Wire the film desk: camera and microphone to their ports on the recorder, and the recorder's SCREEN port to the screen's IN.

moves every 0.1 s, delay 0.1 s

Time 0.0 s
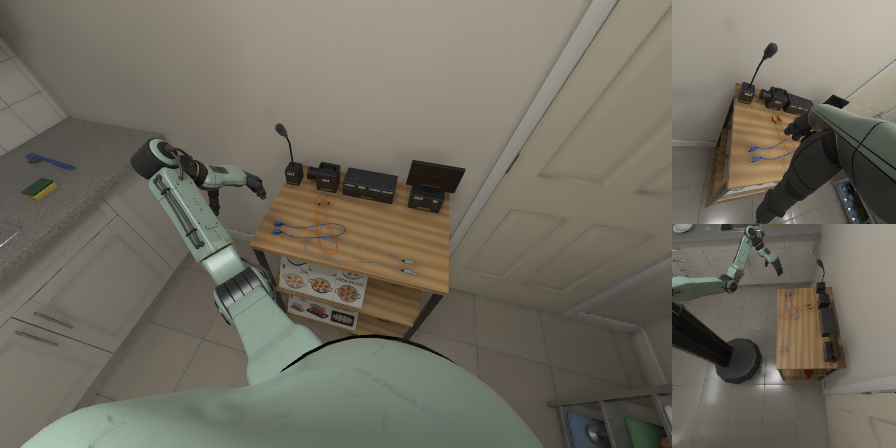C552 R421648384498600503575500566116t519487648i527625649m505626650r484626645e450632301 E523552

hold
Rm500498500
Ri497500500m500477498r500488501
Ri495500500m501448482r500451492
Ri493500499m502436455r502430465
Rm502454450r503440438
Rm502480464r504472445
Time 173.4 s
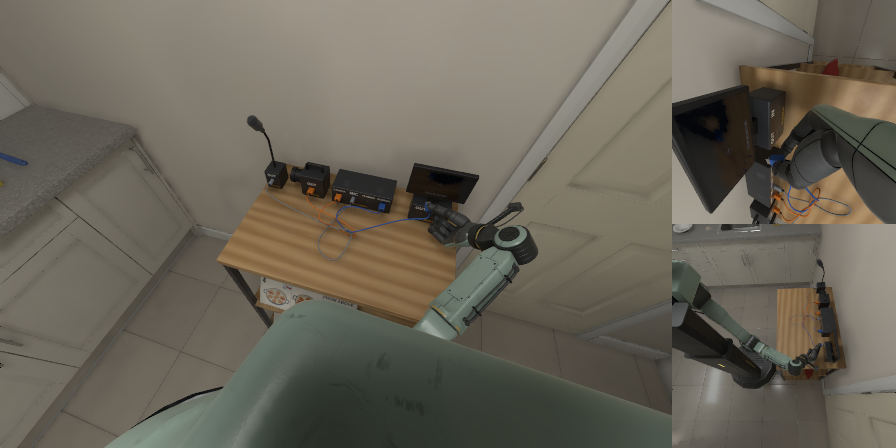C554 R569658376438504578518598510000t521544648i523569650m508554576r486551567e531649272 E429553

R488500506500497500500 B500500483
R486500506500497500500 B500500481
R484499507500497500500 B500500480
R482500507500496500500 B500500479
R480500507500496500500 B500500478
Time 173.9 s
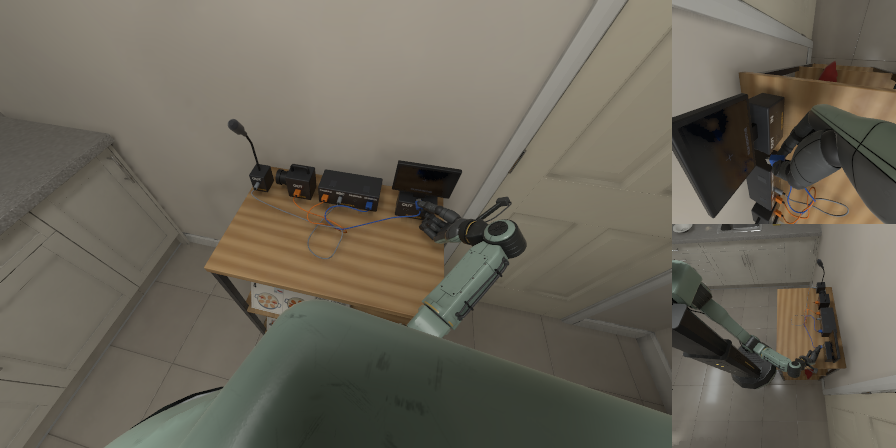C554 R561657379434504575518598511000t521544648i523569650m508554576r486551567e529649274 E429553

R479500507500496500500 B500500478
R478499508500496500500 B500500478
R478500507500496500500 B500500477
R477500507500495500500 B500500478
R478500506500495501500t505527489 B500500479
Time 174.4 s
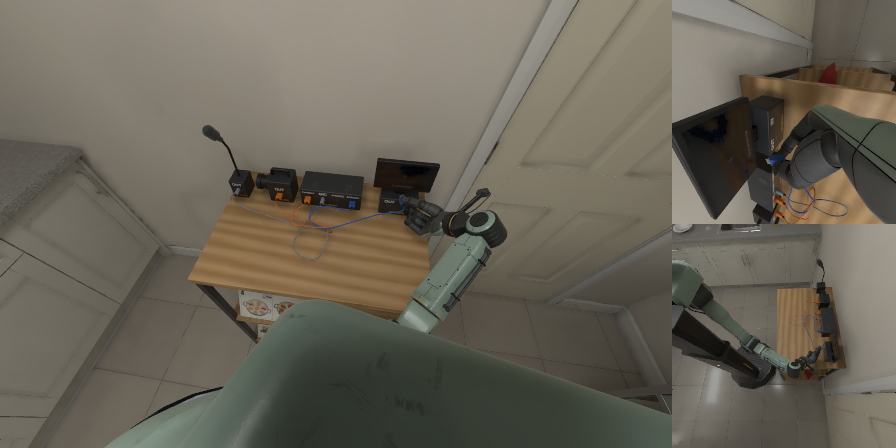C554 R549657383429504570517598512000t521544648i523569650m508554576r486551567e525650276 E429553

R478500506500496501500 B500500480
R479500505500496500500 B500500482
R479500505500496500500 B500500484
R481500504500496500500 B500500486
R483499504500497500500 B500500488
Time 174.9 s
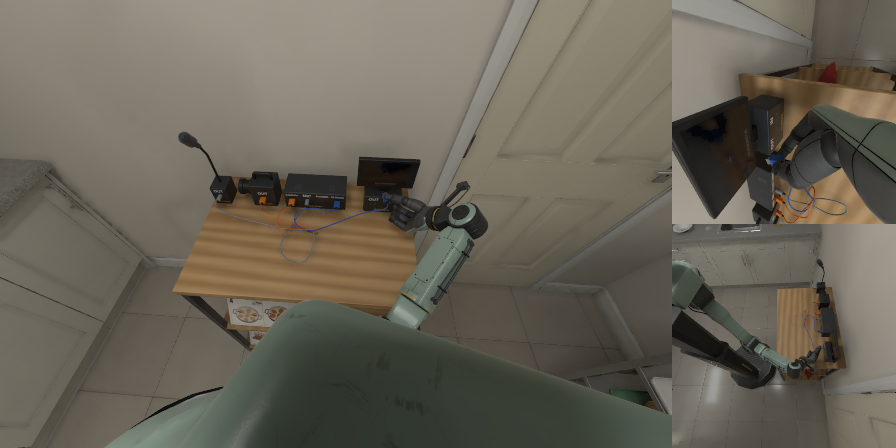C554 R537658386423504564516598513000t521544648i523569650m508554576r486551567e521651278 E429553

R485499503500497500500 B500500490
R487500502 B500500493
R489500502500498500500 B500500496
R492500502
R494500501500499500500
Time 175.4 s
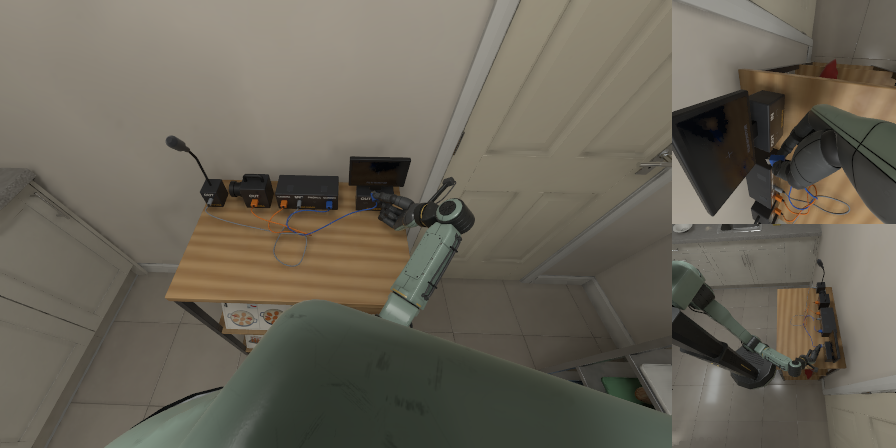C554 R529658388420504560515598514000t521544648i523569650m508554576r486551567e518651279 E429553

R495500500500499500500
hold
hold
hold
hold
R503503499
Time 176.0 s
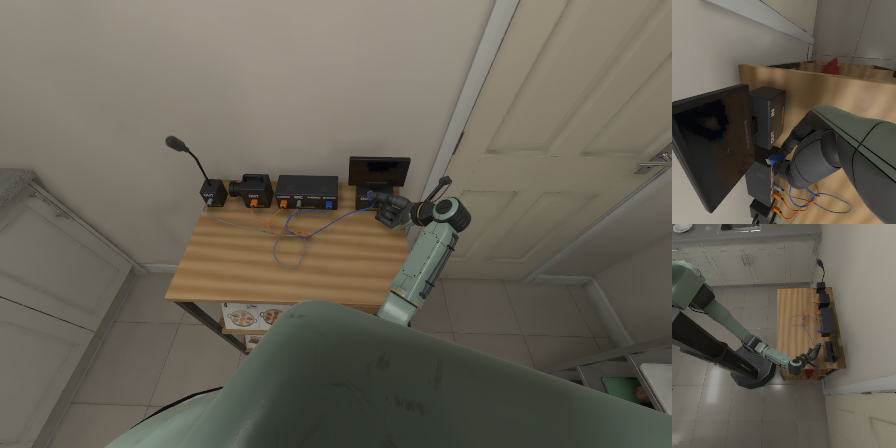C554 R527658388419504559515598514000t521544648i523569650m508554576r486551567e518652280 E429553

R506508497499501501500
R511514495496504503500
R515519493493507505500
R519523493489511509500
R520525496485514511500
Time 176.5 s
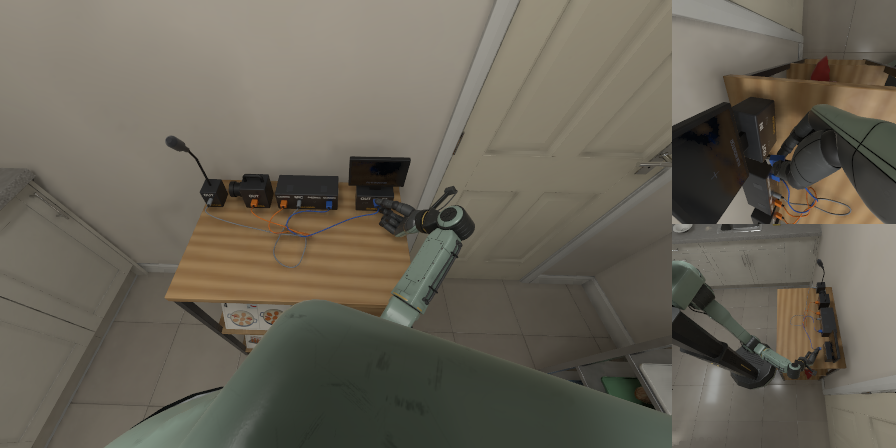C554 R532665386424504565509599505000t521544648i523569650m508554576r486551567e519652278 E429553

R517524501486513510500
R511521506490510507500
R506515507494505504500
R503508506
R501504504
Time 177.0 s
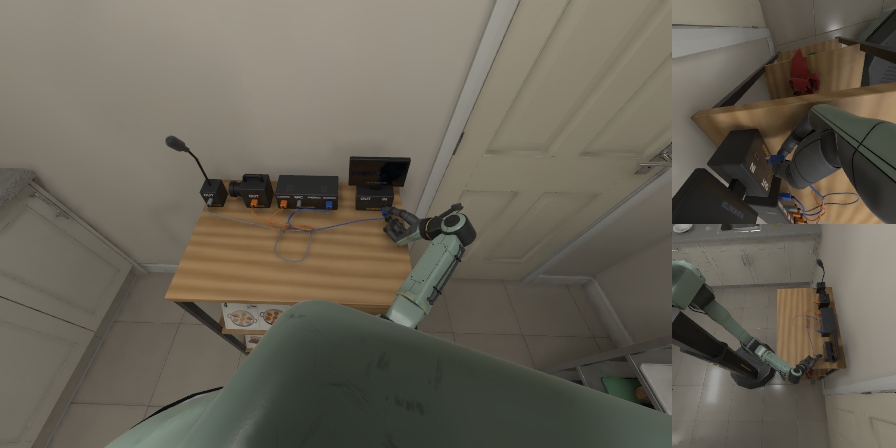C554 R540676388436507576494599486000t521544648i523569650m508554576r486551567e521650279 E429553

hold
hold
R500500500
hold
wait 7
R500501502503499498500
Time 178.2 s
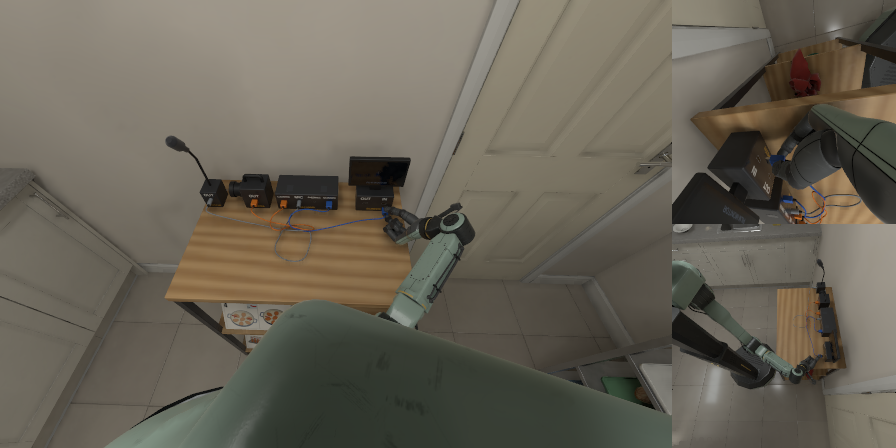C554 R540677389436507576494599486000t521544648i523569650m508554576r486551567e522650280 E429553

R500503505505498496500
R500504506504499496500
R500502507503499497500
R500501506
R501500506
